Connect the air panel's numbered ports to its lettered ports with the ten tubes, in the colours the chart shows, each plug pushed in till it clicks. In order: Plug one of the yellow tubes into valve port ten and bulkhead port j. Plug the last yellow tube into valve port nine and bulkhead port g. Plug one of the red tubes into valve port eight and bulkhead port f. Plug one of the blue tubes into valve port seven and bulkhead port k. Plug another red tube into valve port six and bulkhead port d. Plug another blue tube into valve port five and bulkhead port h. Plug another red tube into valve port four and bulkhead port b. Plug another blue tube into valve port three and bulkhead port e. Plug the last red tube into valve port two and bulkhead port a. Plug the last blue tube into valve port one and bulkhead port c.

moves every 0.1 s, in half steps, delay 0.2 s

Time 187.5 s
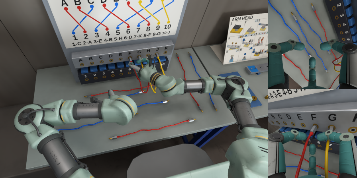C555 R506662403438524574567565536034t500474633i521512632m479512632e612646358 L481669347476582551479444580042t500529633i525485633m475485632e427628308

R570496409478508500500t500500499
R579492406464514497500 L504498500502500500500
R582492408451520495500 L512502503504500500500
R582492414443522491500 L523504508506502499500
R581492420439524490500 L532508515510502497500
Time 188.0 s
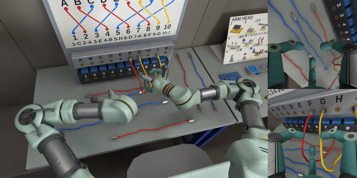C555 R520662385442535573569569522042t500471633i525514633m475514633e622646355 L481669347476582552479443580042t500529633i525485633m475485632e427628308

R581492426434528486500 L542512522516504496500
R582490430432530482500 L553516527520504496500
R589486443436534486500 L570524536530506497500e554544541
R603476466449542495500 L589530548544508498500e573570547
R615474481458546500500 L596536555550510497500e576612537
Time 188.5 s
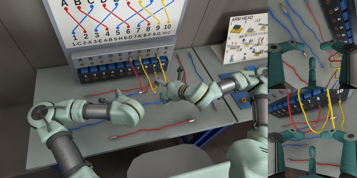C555 R541662367462574556575560471042t500471633i525514633m475514633e630624354 L491673353479575562479434572042t500529633i525485633m475485632e434634314

R621474488462546498500 L586536556550510497500
R623478486461544492500 L564534558544508496500
R621476486458544486500 L544532562542508496500
R628474492456548482500 L531528575540508496500
R637470503454554478500 L523526590538510498500
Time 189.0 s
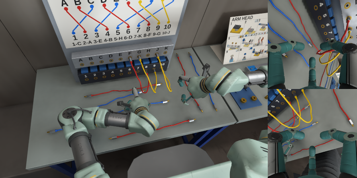C555 R566659363479588542561545435042t500471633i525514633m475514633e645615345 L508680366484552584482415550042t500529633i525485633m475485632e447653319

R640470511453556474500 L522518604534508501500e516476517
R630470516457552474500 L522510608528506501500e529466525
R606474514466542477500 L528504606522504502500m500500501
R575480509476530482500 L532500601516502502500
R543488504487518489500 L535504589510502503500
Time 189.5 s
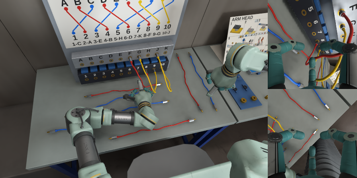C555 R596653364506599513534510406042t500471633i525514633m475514633e657606333 L514684388488529595483405527042t500529633i525485633m475485632e451656321

R518492500495510492500 L536510577508500501500m500501501
L534520563t500500499
L535526553m500501500
L529528547500502500500
L521526546m500500499
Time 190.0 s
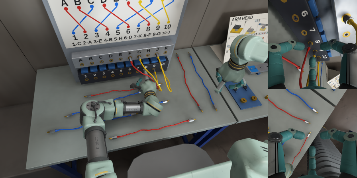C555 R604652365513599503523500403042t500471633i525514633m475514633e658602331 L522687407488522597485403520042t500529633i525485633m475486633e464653327

L510524543
L502520540e535496509
L497516534
L493510529
L492508521
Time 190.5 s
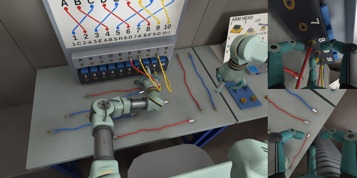C555 R604651365514599504523500403042t500471633i525514633m475514633e658602331 L526694417490522597485403521042t500529632i525485633m474486632e474653329

L493504515m501499501
hold
hold
Lm500500501
hold
